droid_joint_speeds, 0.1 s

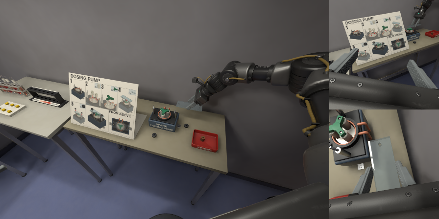R joints 100 46 -120 85 -34 18 -103, 642 -298 964, 28 48 -83, 86 -51 0, 51. L joints 12 101 -57 106 33 40 -119, 446 467 1083, 63 -76 -15, -76 -56 -34, 110. Torso joints 769. Head -14 44. Camera 129 -20 1468, 70 -17 -70, -24 -97 0

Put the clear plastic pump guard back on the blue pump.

[0.33, -0.25, -0.11, 0.37, 0.04, -0.19, 0.57, 0.62, 0.01, 0.02, 0.00, 0.01, 0.01, 0.00, 0.03, 0.00, -0.013, 0.00, 0.00]
